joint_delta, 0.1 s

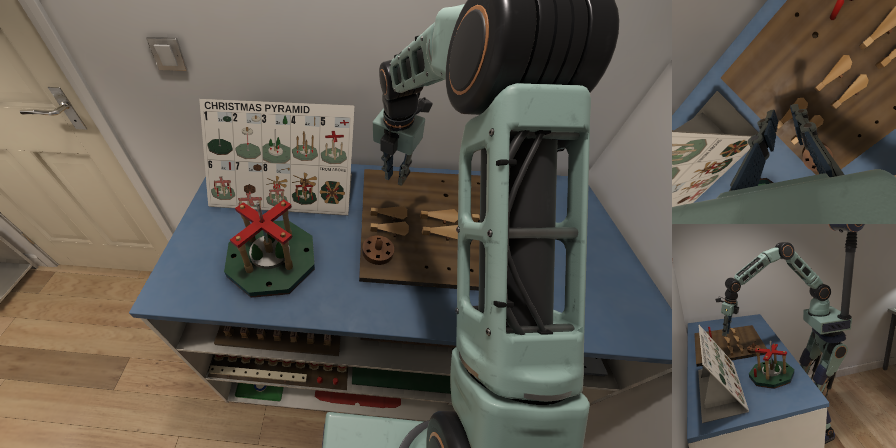R joints -4 38 5 84 -15 47 47, 652 46 157, 22 -11 -97, -49 -87 -2, 26. Torso joints 405. Base. Head 5 48. Camera -2 142 680, 67 6 -74, 9 -100 0

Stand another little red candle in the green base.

R564519507482502482409500 B500500500 E500500
